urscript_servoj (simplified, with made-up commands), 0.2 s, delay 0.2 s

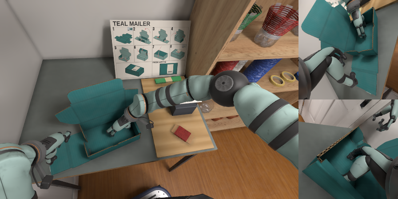R joints 85 18 -121 62 -15 24 80, 486 23 14, 10 2 -99, -4 100 1, 64, tips 12 0 104, 17 75 105, 3 79 105. L joints 19 13 5 109 70 -118 7, 458 233 117, 2 11 -99, -74 67 6, 30, tips 13 -10 91, 13 -69 92, 5 -37 63. Torso joints 345. Base. Camera 230 78 654, 47 -32 -82, -43 -90 11
right: servoj([1.4837, 0.3221, -2.1090, 1.0857, -0.2645, 0.4273, 1.4043])
right: rq_move(52)
right: set_thumb([0.012, 0.000, 0.104])
right: set_index([0.017, 0.075, 0.105])
right: set_middle([0.003, 0.079, 0.105])
left: servoj([0.3403, 0.2269, 0.0941, 1.9007, 1.2158, -2.0529, 0.1171])
left: rq_move(159)
left: set_thumb([0.013, -0.010, 0.091])
left: set_index([0.013, -0.069, 0.092])
left: set_middle([0.005, -0.037, 0.063])
set_torso([0.345])
set_base([0.000, 0.000, 0.0000])

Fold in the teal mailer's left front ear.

right: servoj([1.4564, 0.3122, -2.1019, 1.0548, -0.2703, 0.4376, 1.3850])
right: rq_move(47)
right: set_thumb([0.013, 0.000, 0.104])
right: set_index([0.017, 0.079, 0.105])
left: servoj([0.3510, 0.2239, 0.0768, 1.8584, 0.9485, -1.9802, 0.2424])
left: set_thumb([0.013, -0.010, 0.090])
left: set_index([0.013, -0.070, 0.091])
set_base([0.000, 0.000, -0.0002])
